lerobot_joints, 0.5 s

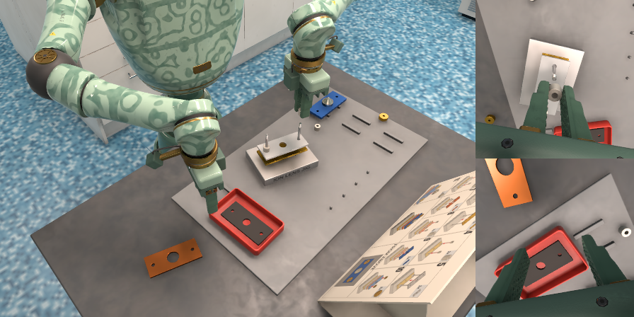R joints 89 34 -90 75 118 -103 -8, 563 -225 986, 0 1 -100, -99 15 1, 62. L joints 96 16 -89 80 126 -112 1, 519 60 1050, 1 1 -100, 99 -15 1, 15. Torso joints 371. Base. Camera 1038 -434 1668, -57 35 -74, 54 84 -2
{"right_j1.pos": 89.0, "right_j2.pos": 34.2, "right_j3.pos": -89.6, "right_j4.pos": 74.8, "right_j5.pos": 118.4, "right_j6.pos": -102.9, "right_j7.pos": -8.4, "right_grip.pos": 57, "left_j1.pos": 95.7, "left_j2.pos": 16.4, "left_j3.pos": -88.9, "left_j4.pos": 79.7, "left_j5.pos": 125.7, "left_j6.pos": -111.6, "left_j7.pos": 0.9, "left_grip.pos": 14, "t1.pos": 370.6, "forward.pos": 0.0, "left.pos": 0.0, "turn_left.pos": 0.0}

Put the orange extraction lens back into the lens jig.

{"right_j1.pos": 84.0, "right_j2.pos": 36.7, "right_j3.pos": -87.6, "right_j4.pos": 58.6, "right_j5.pos": 114.6, "right_j6.pos": -97.5, "right_j7.pos": -29.5, "right_grip.pos": 57, "left_j1.pos": 95.7, "left_j2.pos": 16.6, "left_j3.pos": -88.8, "left_j4.pos": 80.0, "left_j5.pos": 125.8, "left_j6.pos": -111.6, "left_j7.pos": 0.9, "left_grip.pos": 11, "t1.pos": 370.0, "forward.pos": 0.1, "left.pos": -0.2, "turn_left.pos": 0.0}
